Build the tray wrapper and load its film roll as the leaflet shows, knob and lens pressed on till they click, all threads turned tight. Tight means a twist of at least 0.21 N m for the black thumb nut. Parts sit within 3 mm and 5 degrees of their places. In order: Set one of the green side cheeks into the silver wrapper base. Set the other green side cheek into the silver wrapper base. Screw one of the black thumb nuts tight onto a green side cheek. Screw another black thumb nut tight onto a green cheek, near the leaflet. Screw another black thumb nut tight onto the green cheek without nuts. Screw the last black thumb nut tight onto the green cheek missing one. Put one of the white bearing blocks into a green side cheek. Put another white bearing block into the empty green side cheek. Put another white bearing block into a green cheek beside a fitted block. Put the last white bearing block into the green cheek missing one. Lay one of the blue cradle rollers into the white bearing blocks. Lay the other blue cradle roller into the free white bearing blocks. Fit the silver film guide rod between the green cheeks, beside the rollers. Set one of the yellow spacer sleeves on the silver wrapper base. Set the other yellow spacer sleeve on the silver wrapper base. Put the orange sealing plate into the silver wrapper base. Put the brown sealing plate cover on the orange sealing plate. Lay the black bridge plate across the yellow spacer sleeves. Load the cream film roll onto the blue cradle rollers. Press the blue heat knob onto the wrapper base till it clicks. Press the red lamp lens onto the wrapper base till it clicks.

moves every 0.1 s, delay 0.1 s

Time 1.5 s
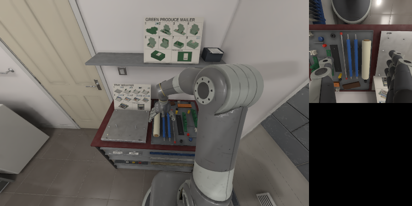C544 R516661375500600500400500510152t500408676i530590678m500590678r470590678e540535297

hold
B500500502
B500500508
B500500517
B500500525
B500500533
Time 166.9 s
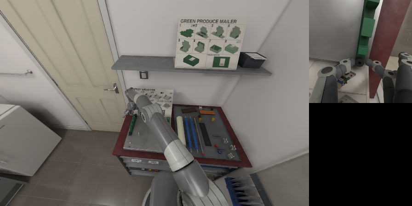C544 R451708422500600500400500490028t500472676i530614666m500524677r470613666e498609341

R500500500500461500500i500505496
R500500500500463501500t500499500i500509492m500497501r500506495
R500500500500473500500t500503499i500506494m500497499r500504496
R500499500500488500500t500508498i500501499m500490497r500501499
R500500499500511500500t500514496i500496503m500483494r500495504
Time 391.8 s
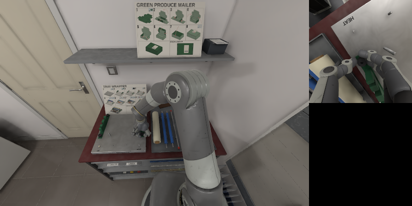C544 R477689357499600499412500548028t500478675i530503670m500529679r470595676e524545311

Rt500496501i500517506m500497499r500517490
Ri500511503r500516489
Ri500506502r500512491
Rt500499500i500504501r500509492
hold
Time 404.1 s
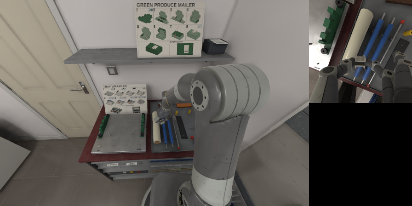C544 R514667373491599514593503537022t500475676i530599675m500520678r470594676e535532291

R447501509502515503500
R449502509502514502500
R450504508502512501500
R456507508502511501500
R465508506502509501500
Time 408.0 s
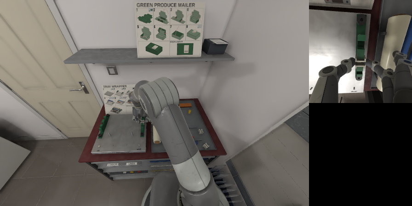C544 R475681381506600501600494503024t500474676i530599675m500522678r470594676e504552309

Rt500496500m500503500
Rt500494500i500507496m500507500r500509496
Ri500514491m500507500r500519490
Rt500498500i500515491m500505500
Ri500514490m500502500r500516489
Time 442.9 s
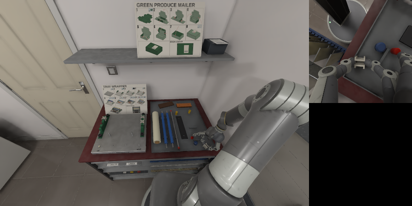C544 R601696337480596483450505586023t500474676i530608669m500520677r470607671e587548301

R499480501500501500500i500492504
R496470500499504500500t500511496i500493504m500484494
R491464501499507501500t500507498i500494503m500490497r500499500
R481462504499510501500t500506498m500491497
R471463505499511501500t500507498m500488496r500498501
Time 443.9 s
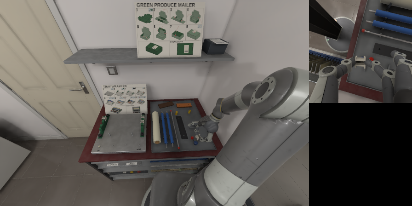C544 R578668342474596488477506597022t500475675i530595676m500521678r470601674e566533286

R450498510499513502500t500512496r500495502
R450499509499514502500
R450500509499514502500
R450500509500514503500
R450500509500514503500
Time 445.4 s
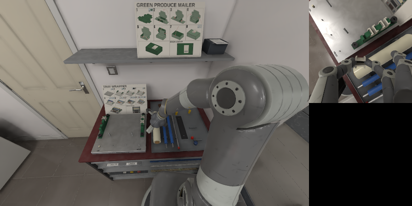C544 R493667357464593512556511582022t500476675i530595676m500521678r470595676e543531287

R452500509501514502500
R453499509501514502500
R457499508502512502500
R462500507502511501500
R463500507501511501500e476506503
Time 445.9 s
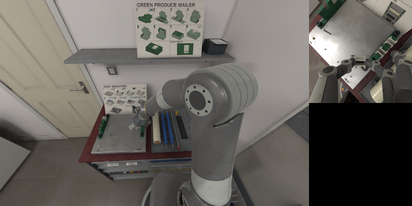C544 R467667362465591522575513565022t500476675i530595676m500521678r470595676e530533291

R459500507501511502500e475507504
R456499509501512502500e469509502
R456499508501512501500e466510498
R458500507502512501500e463511495
R458500507502512502500e460512491
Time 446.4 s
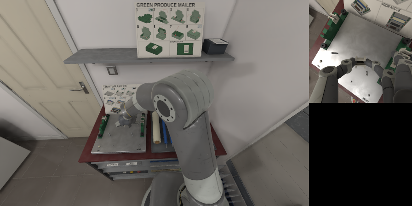C544 R443667366469590530587514547022t500476675i530595676m500521678r470595676e514538292

R454500508501512502500e456516489
R450501509501513501500e454521488
R449501509502513501500
R450502509502512501500
R451503509502511501500
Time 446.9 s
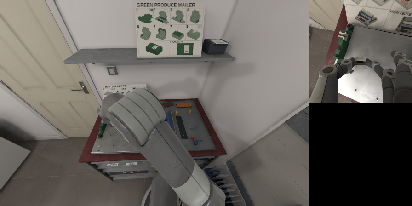C544 R417668371476589539596515525022t500476675i530595676m500521678r470595676e490548287

R454505508502510501500
R460507507502509501500
R470509505502507501500
R484511503501504501500
R494510502t500509497i500499500m500484494r500499501
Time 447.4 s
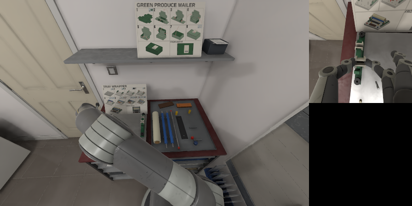C544 R394671375483588545598516508022t500476675i530595677m500521678r470595676e470566284

R499505501t500507498m500486495
Rt500504499m500491497r500498501
Rr500499500
hold
R500500500500501500500
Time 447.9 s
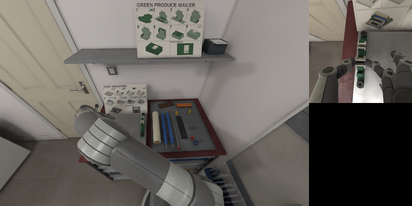C544 R392674376482588545598516507023t500475676i530594677m500521678r470594677e468568284

R500501501500502500500
R500502501500502501500
R500503500
R501503500
R500503500
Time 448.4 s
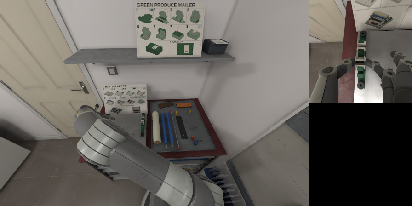C544 R392675376483587545598517504023t500475676i530594677m500521678r470594677e468569284

R499502499
R499501498
R500501498500500499500
R500502499499500499500
R499502501496500498500
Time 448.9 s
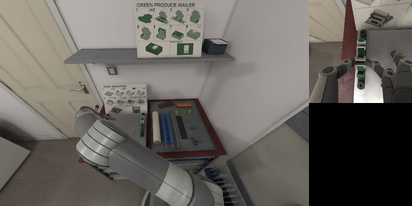C544 R392676375483588545599517504023t500475676i530594677m500521678r470594677e467570283

R499502503492500496500
R498502504490500494500
R498502504489500493500
R499502504491500494500
R499504502494500497500t500507498i500501500m500489496r500501500
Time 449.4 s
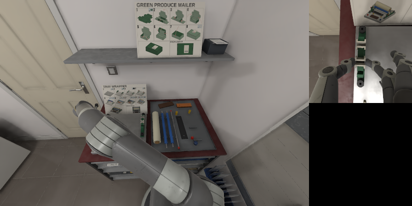C544 R391677376492594532600508502023t500475676i530594677m500521678r470594677e466577293

R500505501496500499500t500506498m500491497
R501504501
R500504501
R500505500
R500505501
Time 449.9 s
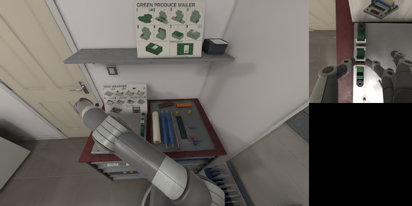C544 R391680377495596526600505502023t500475675i530595676m500521678r470595676e465583297

hold
Rt500507498m500489496
Rt500508498m500487496
Rt500509497m500485495
R500500500t500510497m500484495
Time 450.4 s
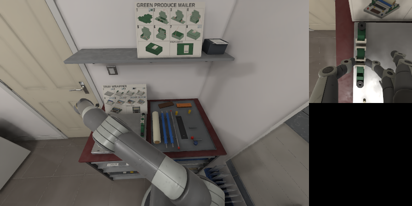C544 R391681377495596526600505502023t500475675i530595676m500521678r470595676e465583297

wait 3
Rt500507498m500489496
Rt500502499m500497499
Rt500499500m500501500
Rt500498500m500502500
Rt500497500m500503500
Rt500495500i500502499m500505500r500502499
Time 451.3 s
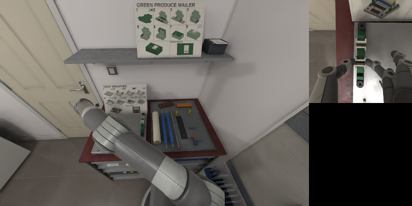C544 R391681377495596526600505502027t500473675i530595676m500523678r470595676e465583297

Rt500494500i500516492m500506500r500515492
Rt500497500i500520488r500522487
Ri500520487r500522486
Ri500511491r500514490
R500498500i500510492r500508493
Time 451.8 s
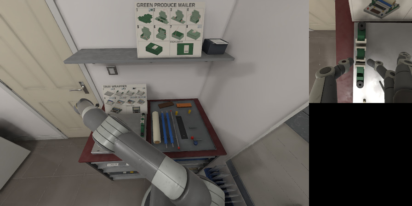C544 R391681377495596526600505502037t500469676i530614666m500529678r470618663e465583297

R500494500i500509492r500505496
R501490500i500508493r500504496
R501487500i500505496
R501488500i500504496
R500493500i500502498r500505496
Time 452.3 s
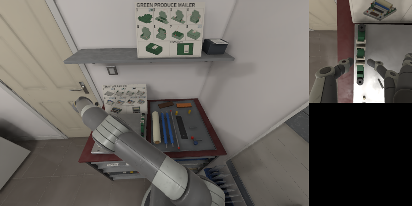C544 R391676377495596526600505502038t500469676i530623658m500530678r470621660e466582297

hold
Rr500503497
hold
Rt500499500m500501500r500499500
Rt500489504i500495505m500510503r500494505
Rt500469506i500483512m500531505r500484512
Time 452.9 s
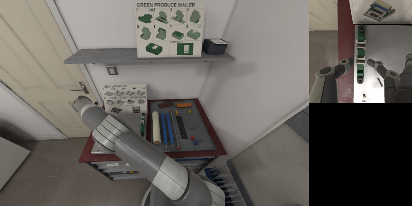C544 R391675377495596526600505502038t500468676i530625657m500530678r470624657e466581297

Rt500450503i500473518m500543503r500474518
Rt500453498i500472516m500542498r500472516
Rm500533494
Rt500482495
Rt500489496
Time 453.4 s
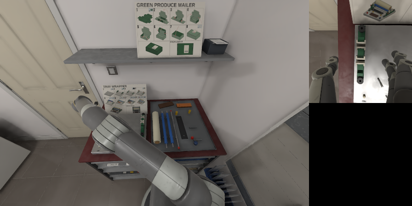C544 R391675377495596526600505502141t500417679i530594677m500581681r470594677e466581297

Rr500499501
R501498500t500502498i500494500m500495500r500494500
R503494500t500511499i500487500m500487500r500487500
R507489500t500511500m500488500r500488500
R514488500t500510500i500489500m500489500r500488500
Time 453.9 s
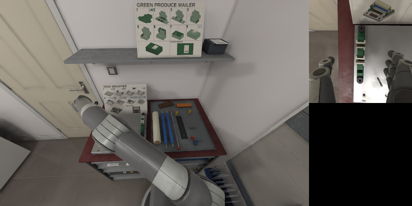C544 R391674377495596526600505502147t500413676i530584679m500583678r470584678e467580296

R521489500499499500500t500508500i500489500m500488500r500488500
R528491500t500507500i500489500m500488500r500488500
R533493501498500500500t500506500i500489500m500488500r500488500
R536494501498500501500t500507499i500489500m500488500r500488500
R537495501498500501500t500508499i500489500m500488500r500488500
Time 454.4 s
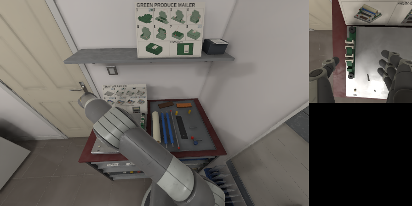C544 R404669377494597525600506503115t500426677i530566678m500564678r470565678e474568295

R537497500498500500500t500509499i500488500m500488500r500488500
R537498500498500500500t500510500i500488500m500488500r500488500
R538499500497500500500t500510500i500488500m500488500r500488500
R538498500t500511500i500488500m500488500r500488500
R537499501498499501500t500511500i500488500m500488500r500488500
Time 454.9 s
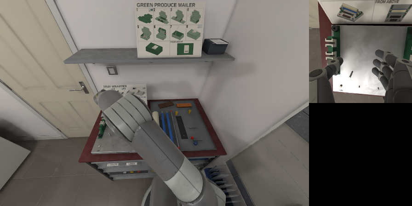C544 R425667377492597521600507503085t500438676i530549678m500546678r470547678e486555294

R537500500498499501500t500511500i500488500m500488500r500488500
R538500500497500501500t500512500i500488500m500488500r500488500
R538499500t500512500i500488500m500495500r500494500
R538499501498500500500t500512500i500494500m500495500r500495500
R537500501497499500500t500512500i500495500m500496500r500496500
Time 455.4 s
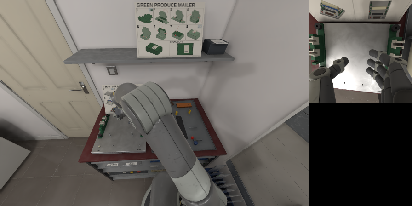C544 R445667378490598518599510503052t500454676i530531678m500529678r470530678e498547295

R537500501497499501500t500512500
R538500500498500501500t500505500i500499500m500499500r500499500
R538499500498500500500t500503499i500497499m500497499r500497499
R537500501497500500500t500504500i500499500m500499500r500499500
R537501501497500501500t500505500
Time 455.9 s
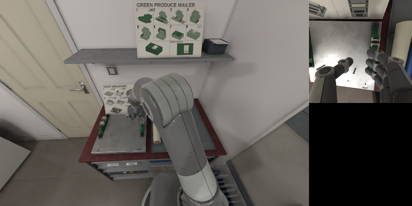C544 R466667378488598514599511504036t500466676i530526678m500526678r470526678e509541296

R538500501498499501500i500501500m500501500
R538499500498499501500t500503499i500498499m500499499r500498499
R537499500498500500500t500502500i500501500m500501500r500501500
R537500501498500500500i500501500r500501500
R538501500497500501500
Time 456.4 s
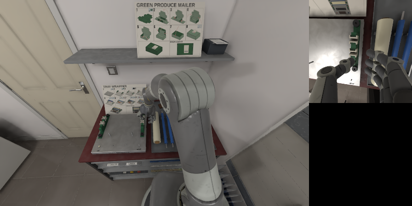C544 R487667378486599509599513504030t500472675i530525678m500525677r470525678e519538297

R538500500497500501500
R537501500498499500500
R537503500498499500500
R537505501498500501500
R537507501498500501500
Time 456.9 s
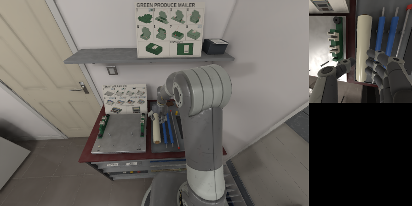C544 R508668378485599505599515505030t500472676i530526678m500526678r470526678e528537299

R536509500498500500500
R535512500498500500500
R533516501498499500500
R527519501
R520521500499500501500
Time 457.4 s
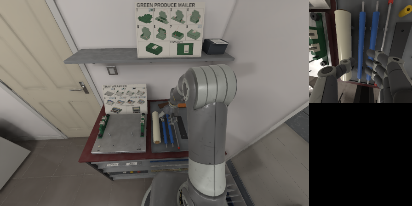C544 R528674379484599501599516505030t500472676i530526678m500526678r470526678e534539305

R513522499
R508520500499500500500
R504516500
R501511501
R500505500
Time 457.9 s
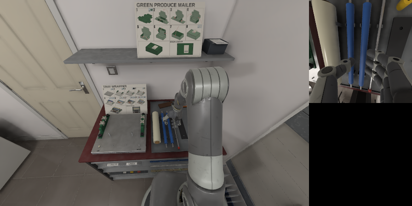C544 R535685379483598499598517505030t500472676i530526678m500526678r470526678e537544313

hold
hold
R500500500
R500501501500500499500
R502504503500500495500
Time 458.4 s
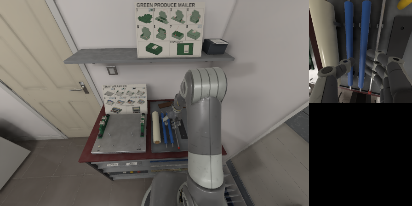C544 R535686379483599499598517505030t500472676i530526678m500526678r470526678e537545314

R503507504500500492500
R501511503500500494500
R501514501
R501514500
R500512500
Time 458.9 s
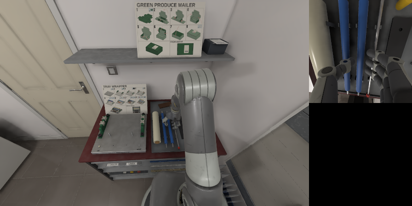C544 R536691380491600499599509505030t500472676i530526678m500526678r470526678e532548317

R500509500
R500507500
hold
hold
hold
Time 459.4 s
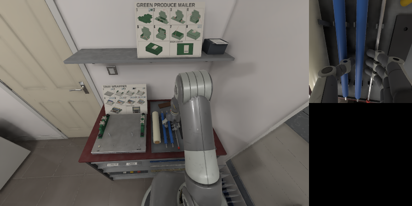C544 R536696380491600499599509505030t500472676i530526678m500526678r470526678e532550319

Rt500505500i500496500m500495500r500496500
hold
Rt500505500i500496500r500496500
Rt500499500i500496500m500495500r500496500
R501500500i500496500r500496500
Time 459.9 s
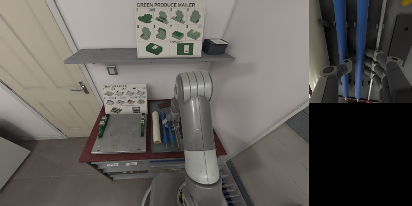C544 R535696380491600499599509505022t500475676i530522678m500521678r470522678e532550319

Ri500496500m500496500r500496500
Rt500507498i500499499m500499499r500499499
Rt500515495i500497498m500497498r500496498
Rt500521492i500494497m500493497r500493497
Ri500492497m500492497r500492497
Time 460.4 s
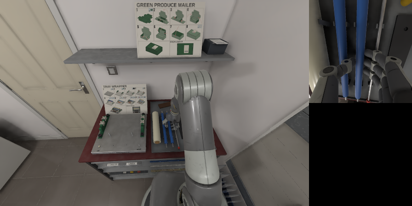C544 R536696380491600499599509505019t500476676i530519677m500519678r470519677e532550319

Rm500491497
hold
hold
R501490500
R501479500
R497469500500495500500
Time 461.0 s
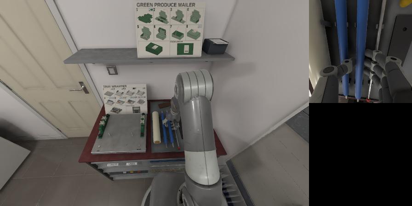C544 R536693380491600499599509505018t500477675i530519677m500519678r470519677e532549318

R491464500500489499500
R479464500500486499500
R468467500500484499500
R461475500500482499500
R459482500500482499500
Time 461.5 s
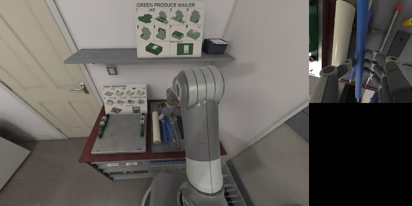C544 R525675380493600498596507528018t500477675i530519677m500519678r470519677e530541308

R458488500500482499500
R458492500500483499500
R459496500500483499500
R459497500500482499500
R460498500500483500500
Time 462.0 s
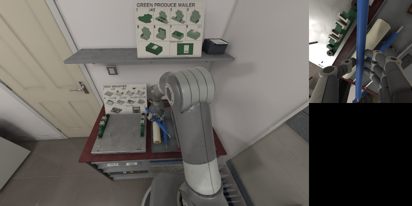C544 R502670380496600497580505559018t500477675i530519677m500519678r470519677e523541305

R461499500501483500500
R460500500501483500500
R460500499501483500500
R460500499501482500500
R460499500501482500500
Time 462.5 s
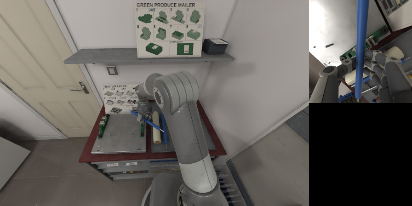C544 R479670380498600497556504583018t500477675i530519677m500519678r470519677e516545307

R459499500501483500500
R459500500501483500500
R458501499501483500500
R456501500501483500500
R455502500501483500500
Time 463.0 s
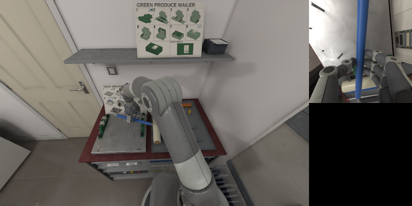C544 R456670379500600498525502597018t500477675i530519677m500519678r470519677e506551310

R455504499502483501500
R460506499502486501500
R468507499501489500500
R481510500500493500500
R491511501500496501500
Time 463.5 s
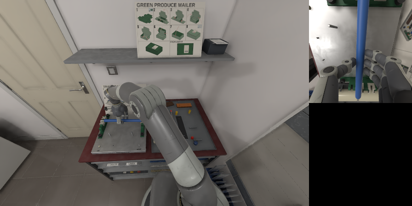C544 R434674379501600500498500600018t500477675i530519677m500519678r470519677e496561314

R498507501
hold
hold
hold
hold
hold
